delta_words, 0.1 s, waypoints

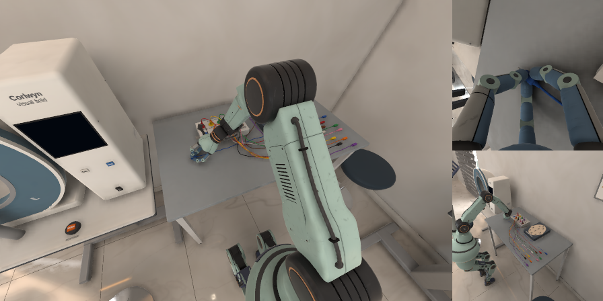R -154 613 444, -69 71 -13, 69 71 15, 7, tips 0 -9 146, 12 5 146, -12 5 146. Base. Head -22 52. Camera 629, 0 79 62, 100 0 0

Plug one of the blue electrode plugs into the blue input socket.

R up 5 tipright 1 close 7t500506497i490496496m509497496 B500500500 E502499
